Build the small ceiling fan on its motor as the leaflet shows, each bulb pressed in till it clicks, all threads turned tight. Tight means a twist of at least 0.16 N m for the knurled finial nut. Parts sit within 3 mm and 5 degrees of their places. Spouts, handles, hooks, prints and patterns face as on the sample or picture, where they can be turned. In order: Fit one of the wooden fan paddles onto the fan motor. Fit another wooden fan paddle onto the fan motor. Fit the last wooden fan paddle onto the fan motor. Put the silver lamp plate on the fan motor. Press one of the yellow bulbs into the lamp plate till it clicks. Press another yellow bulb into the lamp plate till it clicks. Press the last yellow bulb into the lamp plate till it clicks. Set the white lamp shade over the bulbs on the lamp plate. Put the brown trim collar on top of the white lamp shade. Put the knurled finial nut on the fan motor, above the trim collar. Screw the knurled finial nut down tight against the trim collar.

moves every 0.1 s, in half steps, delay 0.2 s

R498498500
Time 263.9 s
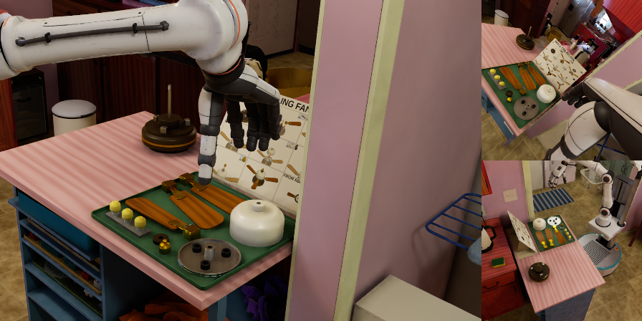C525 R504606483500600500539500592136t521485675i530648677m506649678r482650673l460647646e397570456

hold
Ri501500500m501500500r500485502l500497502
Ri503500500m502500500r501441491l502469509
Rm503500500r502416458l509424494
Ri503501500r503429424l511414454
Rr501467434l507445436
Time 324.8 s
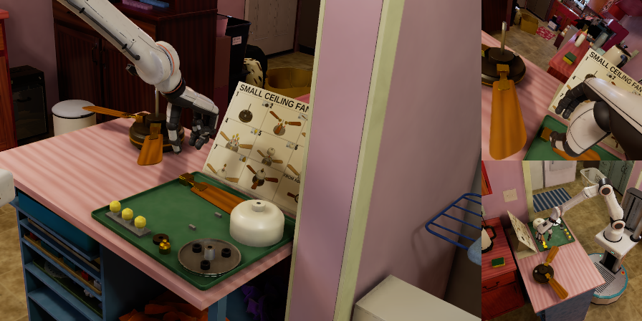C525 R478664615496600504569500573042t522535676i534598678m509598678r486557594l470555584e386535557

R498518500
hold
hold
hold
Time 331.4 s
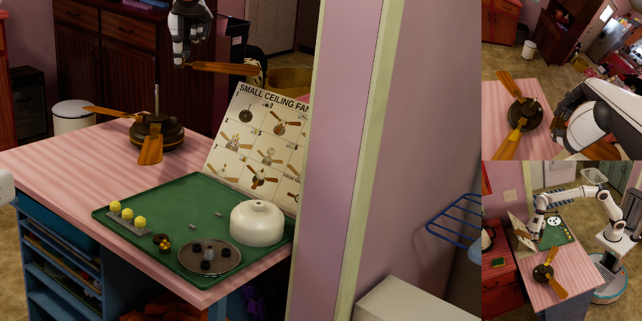C525 R468611659496600501500499600025t522542676i534588678m509589677r486561579l469560572e389541570

R483518569502464500500
R481534570504464500500
R481550570504464500500t504532489i497483494m499486494
R484570561502468500500
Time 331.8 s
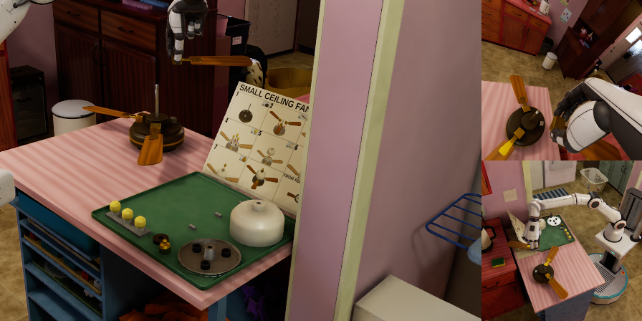C525 R464616675496600500471499596025t522542676i534588678m509589677r486561579l469560572e399555582

R485588551502472502500
R490600537502480500500
R493602525502488500500t504533489i498482494m499485494
R495598512502494500500
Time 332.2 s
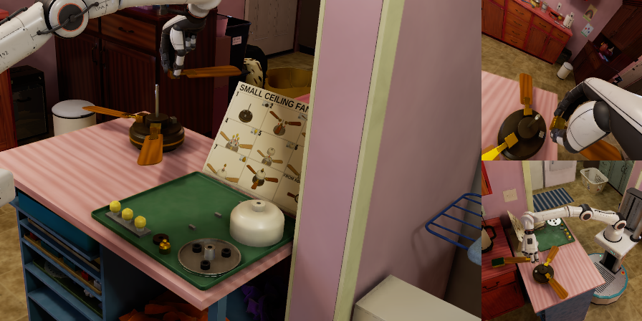C525 R461635686495600499451499587025t522542676i533588678m509589677r486561579l469560572e406576594

R498594504
R498570502
R500542500
R500516498
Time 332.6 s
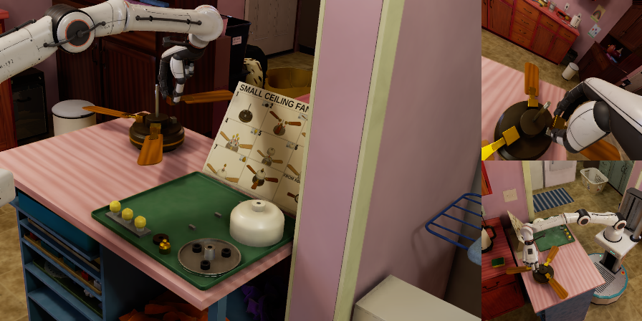C525 R461655689495600499448498586025t522542676i535588678m509589678r486561579l469560572e407582596

Rt504531489i497484494
R498496498m499486494
hold
R498500498t505533488i497483494m498485493
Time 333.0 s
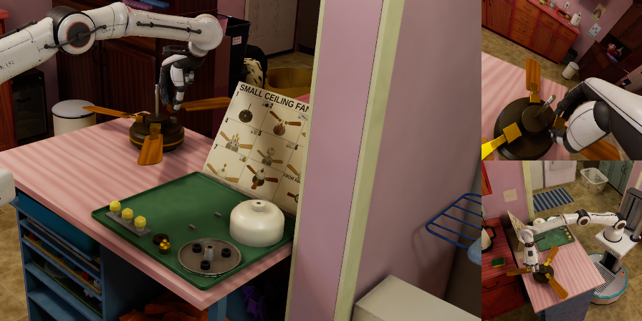C525 R461657688495600500449498586025t522542676i534588678m509589678r486561579l469560572e407582596

R498510500500498498500t505534488i496482494m498484493
R498522500t505535488
R498526500500498498500t504536487i497481494
R498524498i498480493
